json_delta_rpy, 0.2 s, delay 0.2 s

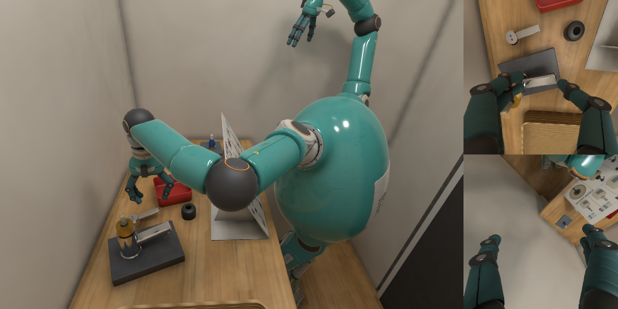R 249 -187 535, 20 0 -98, 0 100 0, 126, tips 0 -75 146, 12 74 147, -12 74 147. L 285 529 183, 1 -1 -100, -69 -72 0, 53, tips 0 36 145, 12 -35 146, -12 -35 146. Base. Camera -230 832 703, 51 -66 -55, -77 -64 5

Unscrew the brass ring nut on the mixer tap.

{"left": {"position": {"x": -0.8, "y": 34.5, "z": 4.6}, "rotation": {"roll": 0.1, "pitch": 0.3, "yaw": -4.6}, "grip": 0.43}}
